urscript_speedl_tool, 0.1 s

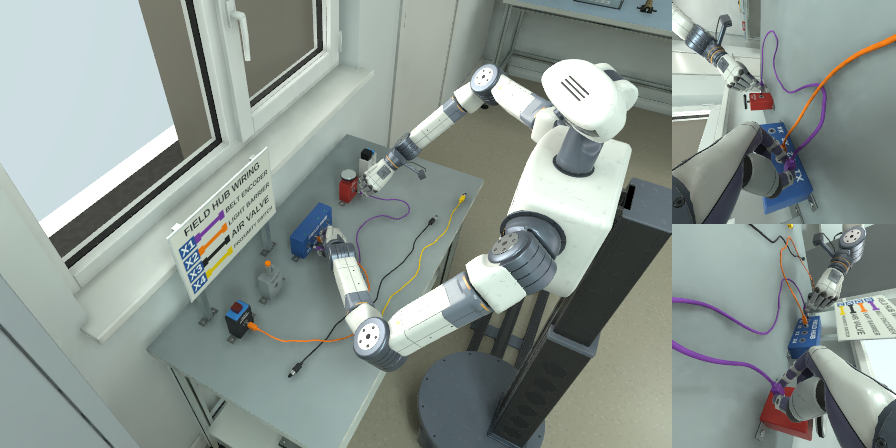R 98 1150 1259, -51 81 28, -50 -1 -87, 2, tips 14 35 124, 16 58 126, 7 45 63, -10 42 56, -22 42 51. L -49 1151 998, -63 69 36, -50 0 -87, 2, tips 15 -35 124, 16 -58 125, 7 -45 62, -10 -43 56, -22 -42 51. Base. Camera 1201, 0 72 69, 100 0 0

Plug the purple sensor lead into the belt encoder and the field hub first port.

speedl(in_tool([-0.014, -0.002, 0.010, 0.00, 0.00, 0.00]), a=5) # right
rq_move(255) # right
set_thumb([0.000, 0.000, 0.000]) # right
set_index([0.000, 0.000, 0.000]) # right
set_middle([0.000, 0.000, 0.000]) # right
set_ring([0.000, 0.000, 0.000]) # right
set_little([0.000, 0.000, 0.000]) # right
speedl(in_tool([-0.008, 0.002, 0.008, 0.00, 0.00, 0.00]), a=5) # left
rq_move(255) # left
set_thumb([0.000, 0.000, 0.000]) # left
set_index([0.000, 0.000, 0.000]) # left
set_middle([0.000, 0.000, 0.000]) # left
set_ring([0.000, 0.000, 0.000]) # left
set_little([0.000, 0.000, 0.000]) # left
set_base([0.000, 0.000, 0.00])
